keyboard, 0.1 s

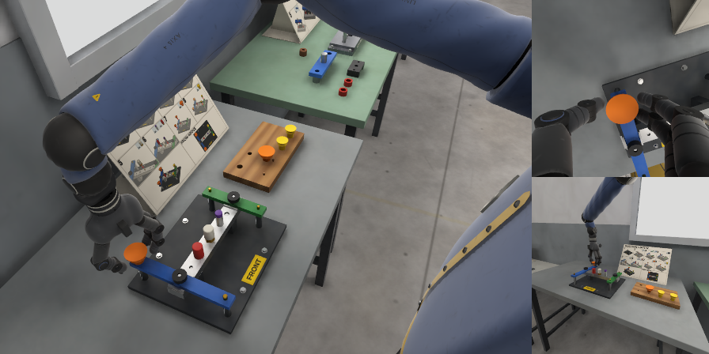R -284 746 511, 7 100 6, 70 -9 71, 53, tips 0 -38 177, 15 37 178, -15 37 178. Base. Camera 856, 0 71 71, 100 0 0

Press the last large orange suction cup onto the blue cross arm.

> r8
